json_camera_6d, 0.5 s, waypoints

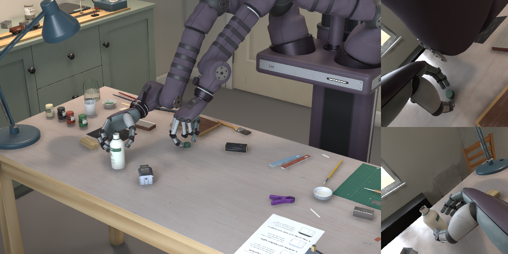R -225 53 1836, 2 78 -63, -100 2 0, 42, tips 16 14 140, 21 69 139, 4 74 140, -12 76 136, -27 78 121. L -11 43 1942, 2 90 43, 83 -25 49, 35, tips 15 -17 140, 23 -66 141, 6 -67 141, -9 -32 70, -22 -32 63. Camera 889, -2 -90 -43
{"right": {"position": [-0.225, 0.053, 1.836], "rotation": [-0.011, -0.626, -0.780, -1.000, 0.020, -0.001], "gripper": 0.042, "thumb": [0.016, 0.014, 0.140], "index": [0.021, 0.069, 0.139], "middle": [0.004, 0.074, 0.140], "ring": [-0.012, 0.076, 0.136], "little": [-0.027, 0.078, 0.121]}, "left": {"position": [-0.011, 0.043, 1.942], "rotation": [-0.553, -0.346, 0.758, 0.833, -0.248, 0.495], "gripper": 0.035, "thumb": [0.015, -0.017, 0.140], "index": [0.023, -0.066, 0.141], "middle": [0.006, -0.067, 0.141], "ring": [-0.009, -0.032, 0.070], "little": [-0.022, -0.032, 0.063]}}

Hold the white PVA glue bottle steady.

{"right": {"position": [-0.225, 0.053, 1.836], "rotation": [-0.011, -0.626, -0.780, -1.000, 0.020, -0.001], "gripper": 0.050, "thumb": [0.015, 0.009, 0.140], "index": [0.021, 0.075, 0.140], "middle": [0.004, 0.074, 0.140], "ring": [-0.012, 0.076, 0.136], "little": [-0.027, 0.078, 0.121]}, "left": {"position": [-0.011, 0.049, 1.944], "rotation": [-0.553, -0.346, 0.758, 0.833, -0.247, 0.495], "gripper": 0.035, "thumb": [0.015, -0.017, 0.140], "index": [0.023, -0.067, 0.141], "middle": [0.006, -0.066, 0.141], "ring": [-0.008, -0.032, 0.070], "little": [-0.022, -0.032, 0.063]}}
